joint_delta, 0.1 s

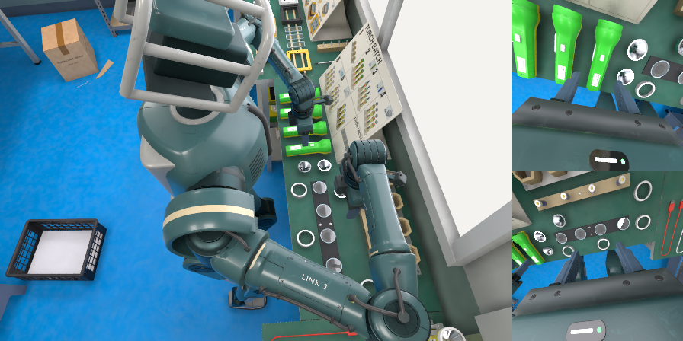R joints 90 33 -91 122 -90 90 -92, 349 -85 244, -1 0 -100, 1 -100 0, 66. L joints 34 66 -65 137 52 -85 69, 287 238 106, 8 1 -100, 2 -100 -1, 62. Torso joints 459. Base. Camera 148 -432 1007, -3 52 -86, 100 -5 -7

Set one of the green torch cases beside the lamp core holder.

L465474472454442537488488 B500500500
